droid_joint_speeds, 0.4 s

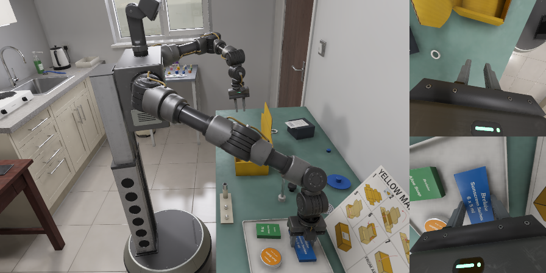R joints 74 43 -121 29 -55 33 7, 543 -608 20, 1 9 -100, 99 -14 0, 56. L joints 96 26 -103 104 -72 0 67, 523 155 199, 7 -10 -99, -98 18 -9, 30. Torso joints 809. Base. Camera 169 -1180 829, 9 86 -50, 99 -14 -7

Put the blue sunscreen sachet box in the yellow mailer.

[0.01, 0.03, 0.03, 0.05, -0.01, -0.04, 0.00, 0.58, 0.00, 0.00, 0.00, 0.00, 0.00, 0.00, 0.00, 0.73, 0.000, 0.000, 0.000, 0.000]
